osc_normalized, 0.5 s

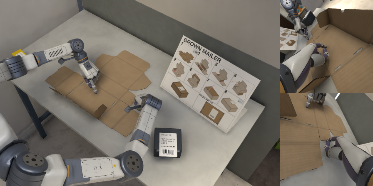R 661 -156 8, 1 2 -100, 57 82 2, 0, tips 32 78 94, 27 105 123, 6 40 64, -10 38 59, -22 38 54. L 627 160 8, 0 -2 -100, 17 99 -2, 0, tips 32 -79 95, 29 -112 120, 5 -40 64, -10 -38 59, -22 -37 55. Base. Camera 0 -675 1219, 48 38 -79, 63 -78 0

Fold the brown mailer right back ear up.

[0.001, 0.011, 0.023, 0.054, 0.003, -0.006, 1.00, 0.000, 0.000, 0.000, -0.004, -0.006, 0.003, 0.000, 0.000, 0.000, 0.000, 0.000, 0.000, 0.000, 0.000, 0.000, 0.000, 0.000, 0.000, 0.000, 0.000, 0.000, 1.00, 0.000, 0.000, 0.000, -0.004, -0.006, 0.005, 0.000, 0.000, 0.000, 0.000, 0.000, 0.000, 0.000, 0.000, 0.000, 0.000, 0.000, 0.000]
